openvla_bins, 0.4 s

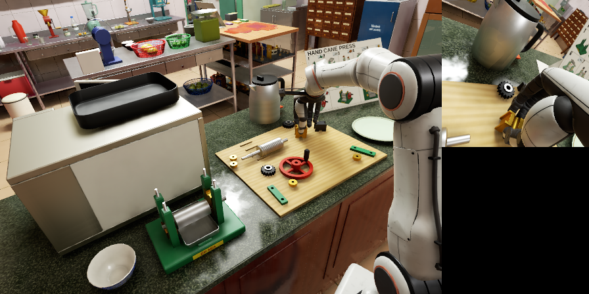R 322 -82 1085, 9 83 56, 9 -56 82, 24, tips 22 44 176, 30 90 178, 6 90 178, -18 86 173, -39 88 155. Base. Camera 626, -9 -82 -56

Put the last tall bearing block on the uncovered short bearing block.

127 125 126 128 128 128 17 128 128 128 129 127 127 128 127 128 128 128 128 128 127 128 128 128 128
